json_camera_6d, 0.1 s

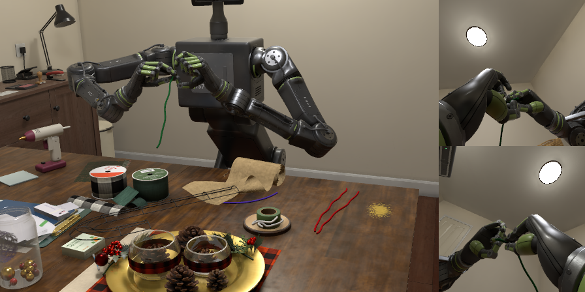R -141 -209 1552, 99 2 -17, -5 -93 -36, 0, tips 15 37 126, 24 51 126, 8 51 127, -10 41 60, -21 40 54. L -136 -220 1569, -96 11 -26, 3 95 30, 13, tips 17 -27 106, 17 -67 108, 7 -43 74, -10 -40 66, -21 -39 59. Camera 580, -3 -96 -29
{"right": {"position": [-0.141, -0.209, 1.552], "rotation": [0.163, -0.361, 0.918, -0.046, -0.933, -0.358], "gripper": 0.000, "thumb": [0.015, 0.037, 0.126], "index": [0.024, 0.051, 0.126], "middle": [0.008, 0.051, 0.127], "ring": [-0.010, 0.041, 0.060], "little": [-0.021, 0.040, 0.054]}, "left": {"position": [-0.136, -0.220, 1.569], "rotation": [-0.278, -0.279, 0.919, 0.028, 0.954, 0.298], "gripper": 0.013, "thumb": [0.017, -0.027, 0.106], "index": [0.017, -0.067, 0.108], "middle": [0.007, -0.043, 0.074], "ring": [-0.010, -0.040, 0.066], "little": [-0.021, -0.039, 0.059]}}

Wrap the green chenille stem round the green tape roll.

{"right": {"position": [-0.140, -0.209, 1.551], "rotation": [0.163, -0.360, 0.918, -0.046, -0.933, -0.358], "gripper": 0.000, "thumb": [0.016, 0.049, 0.123], "index": [0.023, 0.048, 0.125], "middle": [0.006, 0.045, 0.125], "ring": [-0.010, 0.041, 0.060], "little": [-0.021, 0.040, 0.054]}, "left": {"position": [-0.134, -0.220, 1.569], "rotation": [-0.279, -0.279, 0.919, 0.028, 0.954, 0.298], "gripper": 0.013, "thumb": [0.017, -0.027, 0.106], "index": [0.017, -0.067, 0.108], "middle": [0.007, -0.043, 0.074], "ring": [-0.010, -0.040, 0.066], "little": [-0.021, -0.039, 0.059]}}
